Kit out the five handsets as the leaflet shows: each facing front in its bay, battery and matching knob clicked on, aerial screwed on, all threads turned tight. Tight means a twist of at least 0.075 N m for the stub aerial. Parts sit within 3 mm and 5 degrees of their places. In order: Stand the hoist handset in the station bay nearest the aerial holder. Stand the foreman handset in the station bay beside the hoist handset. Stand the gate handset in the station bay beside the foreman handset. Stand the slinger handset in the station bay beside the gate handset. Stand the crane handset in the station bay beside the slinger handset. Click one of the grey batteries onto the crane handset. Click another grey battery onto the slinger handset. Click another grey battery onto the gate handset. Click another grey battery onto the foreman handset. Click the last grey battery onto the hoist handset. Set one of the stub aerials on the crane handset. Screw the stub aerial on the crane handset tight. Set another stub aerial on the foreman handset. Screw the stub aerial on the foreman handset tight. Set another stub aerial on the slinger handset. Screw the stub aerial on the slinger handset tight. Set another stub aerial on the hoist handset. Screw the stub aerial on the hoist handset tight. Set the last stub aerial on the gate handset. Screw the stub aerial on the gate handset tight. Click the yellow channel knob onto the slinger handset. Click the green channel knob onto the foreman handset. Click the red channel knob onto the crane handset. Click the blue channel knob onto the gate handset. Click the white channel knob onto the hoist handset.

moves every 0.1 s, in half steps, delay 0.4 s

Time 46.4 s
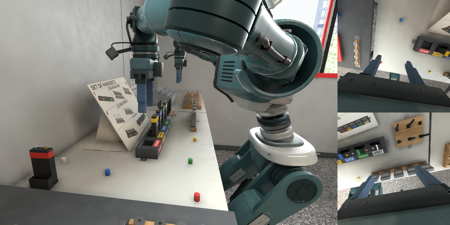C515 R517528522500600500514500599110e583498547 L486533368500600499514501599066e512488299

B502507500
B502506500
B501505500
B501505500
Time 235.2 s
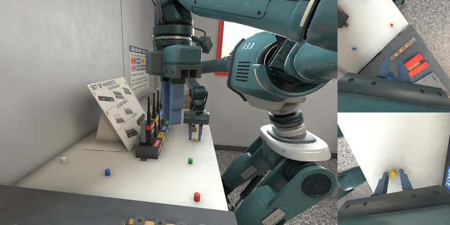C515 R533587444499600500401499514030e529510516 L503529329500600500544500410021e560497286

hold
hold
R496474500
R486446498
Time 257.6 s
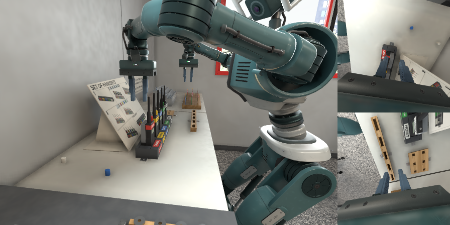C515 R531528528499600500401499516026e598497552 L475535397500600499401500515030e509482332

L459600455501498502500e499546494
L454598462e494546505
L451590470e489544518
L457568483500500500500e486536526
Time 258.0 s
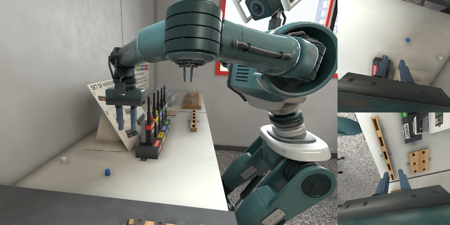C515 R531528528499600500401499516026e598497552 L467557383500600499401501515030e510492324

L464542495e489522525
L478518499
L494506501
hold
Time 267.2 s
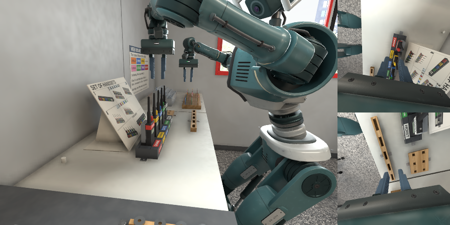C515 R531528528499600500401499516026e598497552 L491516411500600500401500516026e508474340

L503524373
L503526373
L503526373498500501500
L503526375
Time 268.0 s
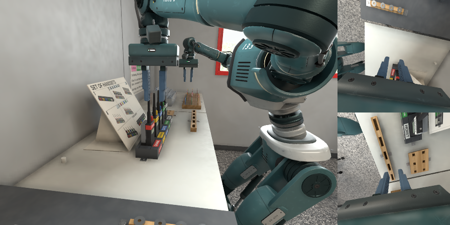C515 R531528528499600500401499516026e598497552 L493525355500600500401500517026e536489297

L502512475
hold
L500500500
hold
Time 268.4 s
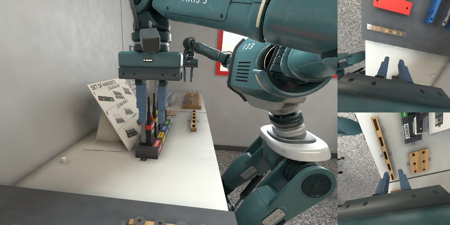C515 R531528528499600500401499516026e598497552 L494531332500600500401500517026e552496289

hold
B501498500
B503493500
B505487500
B506481500
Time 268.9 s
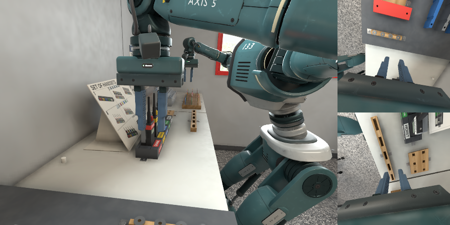C515 R531528528499600500401499516026e598497552 L494533328500600500401500517026e554496288

B507477500
B509473500
L498500501 B510470500
B511468500
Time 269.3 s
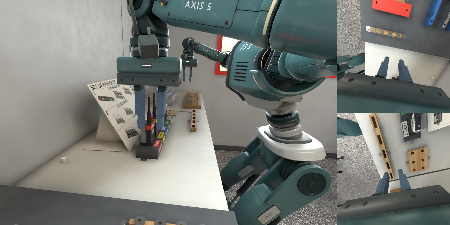C515 R530528532499600500401499516026e597497555 L493533333500600500401500517026e553496291

B512466500
B512465500
B512465500
B512465500
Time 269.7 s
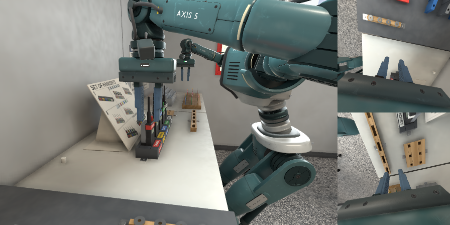C515 R527528544499600500401499516026e595497567 L490533345500600500401500517026e551496303

B511466500
B510469500
B509472500
B508475500
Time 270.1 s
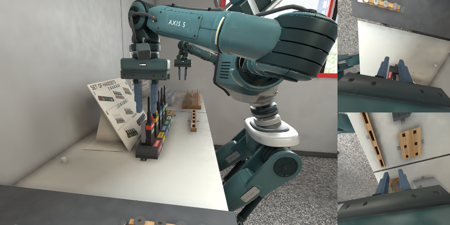C515 R524528561499600500401499516026e592497583 L487533362500600500401500517026e548496319

B507480500
B506485500
B504489500
hold
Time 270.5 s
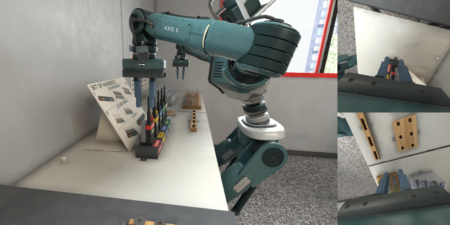C515 R522528575499600500401499516026e590497598 L485533376500600500401500517026e545496334

hold
hold
hold
hold
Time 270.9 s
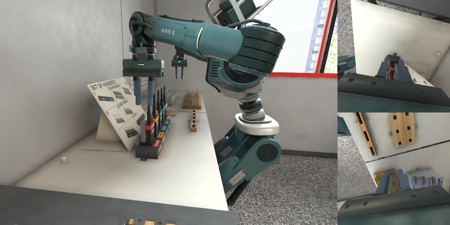C515 R520528581499600500401500516026e588497606 L483533382500600500401500517026e543496341

hold
hold
L478510504499484503504
L452522507500464504500
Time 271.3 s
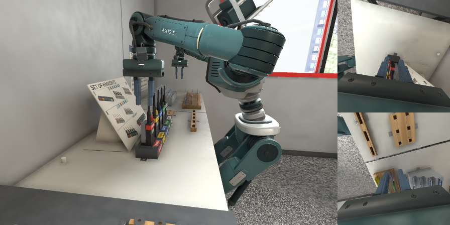C515 R521528581499600500401499516026e588497606 L484533382500600500401500517026e544496341

L428538511502446508500
L411550513501434511500
L403558514501426513500
L399562516504424514500
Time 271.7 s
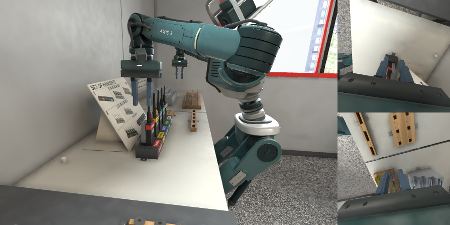C515 R521528581499600500401499516026e588497606 L480534383499600499400499508030e542496342

L397564515505424515500e435506541
L397564515507422514500
L397562515509422515500
L399564516509424515500
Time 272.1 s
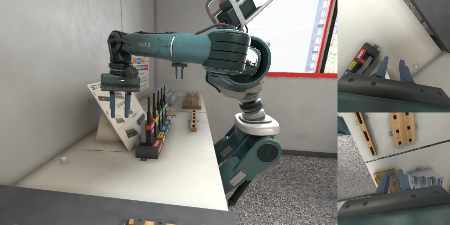C515 R521528581499600500401499516026e588497606 L461546385492600498410492458030e531497347

L399564514512426516500
L399566516513426518500
L405566514514428516500
L411562513514434516500
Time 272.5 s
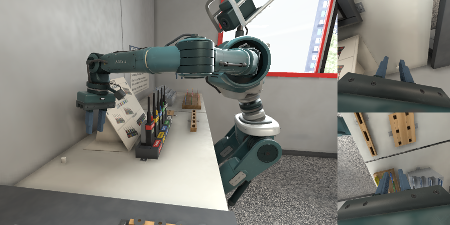C515 R521528581499600500401499516026e588498606 L438560388484599496449488415030e516500357

L432550510510450513500
L454536506509468509500
L477518502504482505500
hold
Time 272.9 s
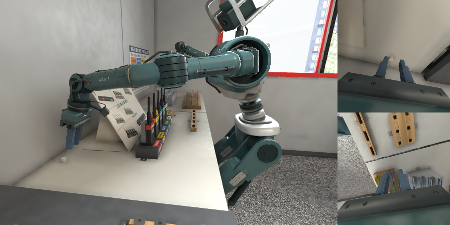C515 R521528581499600500401499516026e588498606 L417574391476597494503494400030e503508373

hold
hold
hold
L498514496
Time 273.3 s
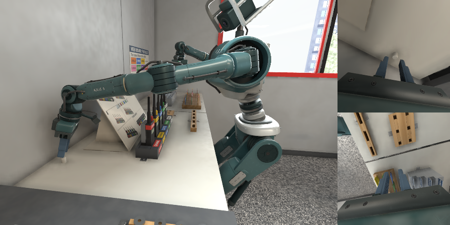C515 R521528581499600500401499516026e588498606 L408580392472596493525500403030e497514387

L499528494e499508512
L499530498
L500522500
L500514500
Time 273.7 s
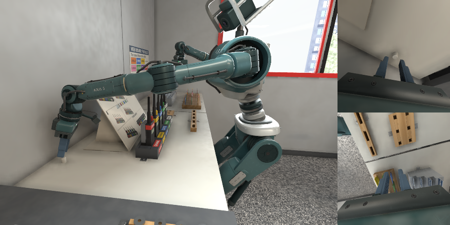C515 R521528581499600500401499516026e588498606 L408580392472596492524499403030e497514387

L500504500
hold
L500500500500500500470
L500500500
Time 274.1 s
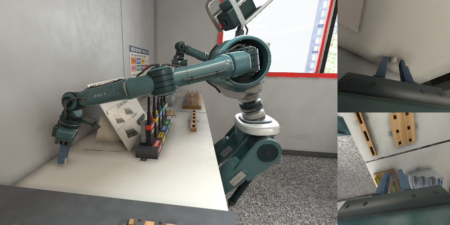C515 R521528581499600500401499516026e588497606 L408586391472596492524499403030e496516389

hold
hold
hold
hold
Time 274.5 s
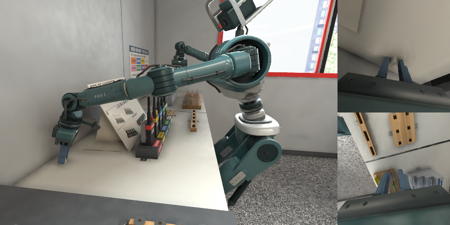C515 R521528581499600500401499516026e588497606 L408586391472596492524499403020e496516390

L514472498
L533442496
L554420493501500502500
L565412494
L574402498499498498500e553444420
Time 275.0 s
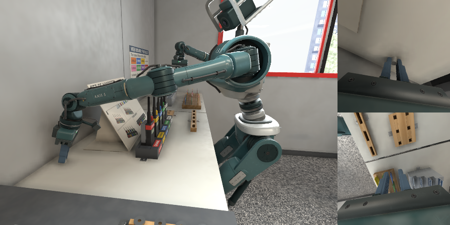C515 R521528581499600500401499516026e588497606 L409586392472596492524499403014e496516389

L580398507499496498500
L582398519501492497500
L579400532501488497500
L576406549501484497500
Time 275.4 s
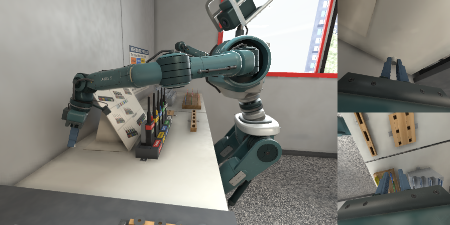C515 R521528581499600500401499516026e588497606 L421568390471595492525500403014e505507370

L572412564500482496500
L569416576500480496500e489464514
L566422584503476496500e478458528
L561428593503474496500e468458541
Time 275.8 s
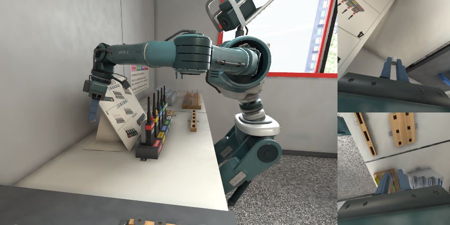C515 R521528581499600500401499516026e588498606 L438546396472596491532500405014e514497359

L559434598500474496500
L556438602501474497500e460454565
L555440604501472497500e470426573
L554444607501472497500e482408584
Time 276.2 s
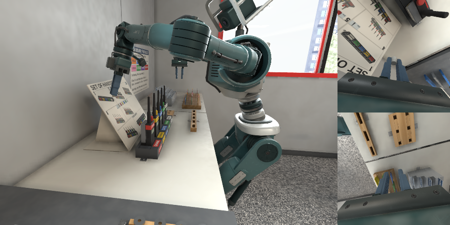C515 R521528581499600500401499516026e588497606 L453528413475596487547501412014e513490361

L551448609499472498500e489412594
L550452611499472498500e496418601
L550454611500470500500e502428607
L551458613500470500500e508442611
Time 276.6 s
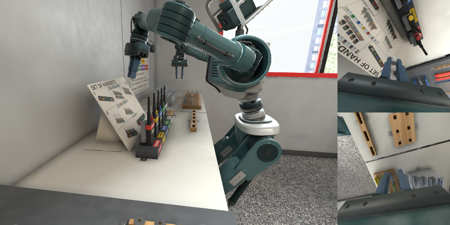C515 R521528581499600500401499516026e588497606 L465515436480596483564500423014e505478375

L551466613500470500500e520446619
L550474616498470501500e529454623
L549484619498470501500e535466627
L548506617498470501500e532488624
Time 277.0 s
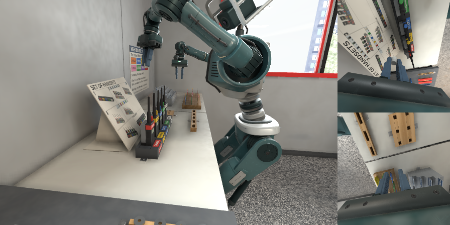C515 R521528581499600500401499516026e588497606 L476504460484596478580499440014e504459398

L544530609499472503500e523514615
L537566589499476503500e510532592
L528598564498482501500e496544568
L519618540500490500500e485548544
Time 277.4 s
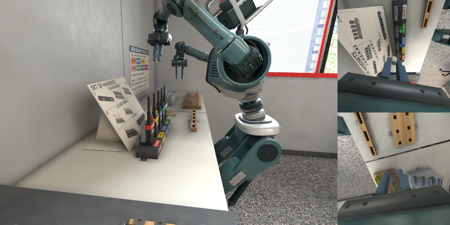C515 R521528581499600500401499516026e588497606 L487499487489596473592499460014e510449425

L510626522500496500500
L505622511502498499500
L505612506
L504594503
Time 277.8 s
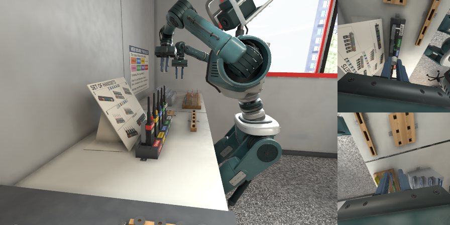C515 R521528581499600500401499516026e588497606 L494515504493595470597500476014e513455447

L500574500
L500542500
hold
hold
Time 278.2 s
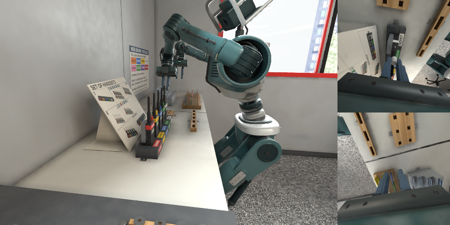C515 R521528581499600500401499516026e588497606 L495541507493595470598500478014e508467452

hold
L498506501
L496512502
L496516502501500502500
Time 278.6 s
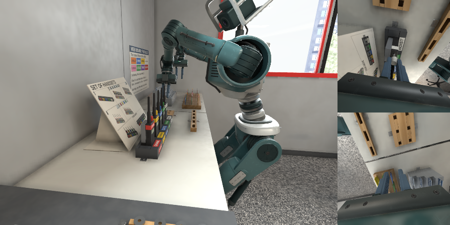C515 R521528581499600500401499516026e588497606 L495549507493595470597500478014e506472453

L498516501
L502514499
L502512499
L500508500
